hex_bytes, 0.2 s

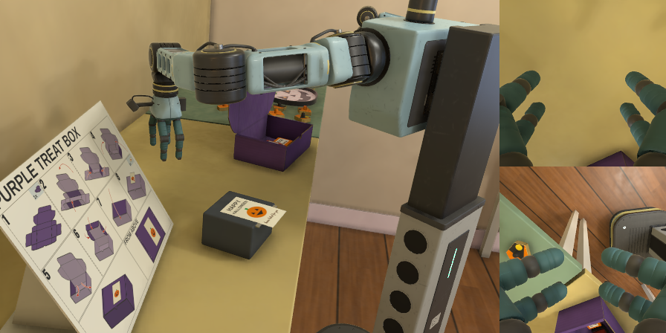R 396 383 1655, 0 100 0, 60 0 -80, 29, tips 19 -23 109, 19 23 109, -19 23 109, -19 -23 109. L -169 458 1131, 2 100 0, -41 1 91, 82, tips 19 49 131, 19 -49 131, -19 -49 131, -19 49 131. Base. Camera 1406, 3 40 92, 100 -8 0

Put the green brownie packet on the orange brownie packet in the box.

7FC8027FE800800800BDB800800800800800800800800800800800800AC38918378017F890D428800800800800800800800800800800800800800800800
